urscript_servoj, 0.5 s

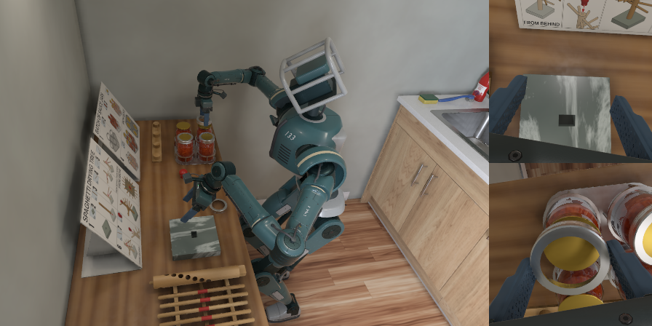R joints 80 79 -70 112 -88 100 -156, 390 -385 157, 1 0 -100, -15 99 0, 71. L joints 74 57 -63 121 -117 85 52, 499 223 186, 55 -7 -83, -11 -99 1, 85. Torso joints 324. Base. Camera 535 1086 1082, -19 -76 -62, -98 16 10
servoj([1.3977, 1.3702, -1.2246, 1.9511, -1.5417, 1.7431, -2.7155]) # right
rq_move(90) # right
servoj([1.2909, 1.0002, -1.0999, 2.1034, -2.0486, 1.4859, 0.9080]) # left
rq_move(59) # left
set_torso([0.324])
set_base([0.000, 0.000, 0.0000])

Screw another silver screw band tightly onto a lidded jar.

servoj([1.3877, 1.3705, -1.2259, 1.9585, -1.5374, 1.7367, -2.7802]) # right
rq_move(115) # right
set_base([0.000, 0.000, -0.0002])
